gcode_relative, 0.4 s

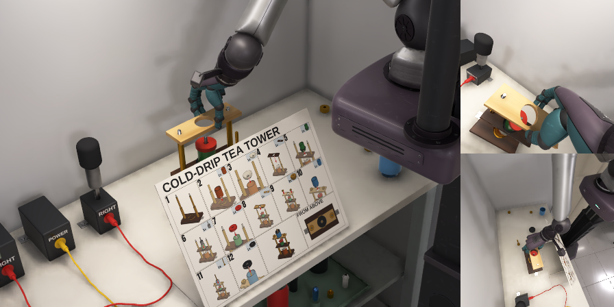R 512 136 258, 0 1 -100, 100 -9 0, 51, tips 16 14 124, 24 80 125, 7 80 125, -10 43 56, -22 42 51. Base. Camera -546 1045 1170, 60 -55 -59, -70 -71 -5

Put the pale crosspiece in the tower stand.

G91 G1 X-0.1 Y-0.1 Z-0.6 A0.0 B0.0 C0.0 S36.6
